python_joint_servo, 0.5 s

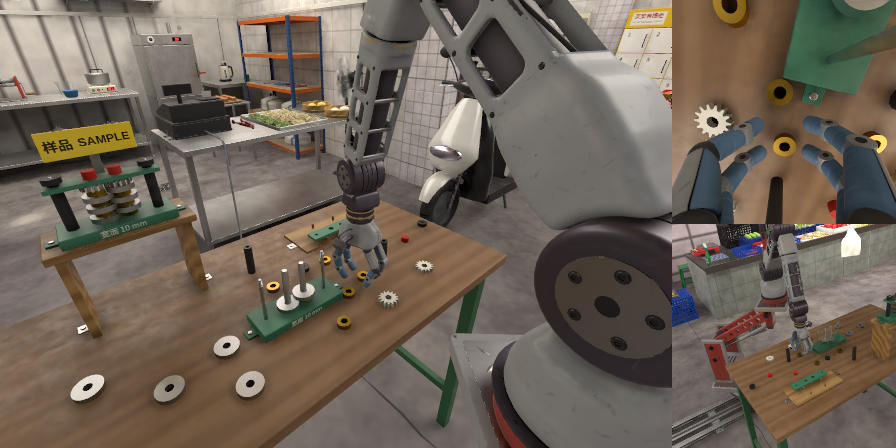R joints 61 42 120 -2 17 -26, 483 -409 29, -1 -1 -100, 84 -54 0, 42, tips 18 -29 146, 18 29 147, -18 28 146, -18 -29 146. Torso joints 460. Base. Camera 501 223 516, 5 -87 -49, -100 -5 -2
arm.servo_j([1.062, 0.738, 2.097, -0.030, 0.305, -0.461])
arm.gripper.move(0.042)
arm.move_thumb(0.018, -0.029, 0.146)
arm.move_index(0.018, 0.029, 0.147)
arm.move_middle(-0.018, 0.028, 0.146)
arm.move_ring(-0.018, -0.029, 0.146)
torso.move(0.460)
base.move(0.000, 0.000, 0.000)

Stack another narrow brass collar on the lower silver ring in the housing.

arm.servo_j([1.063, 0.774, 2.088, -0.033, 0.278, -0.459])
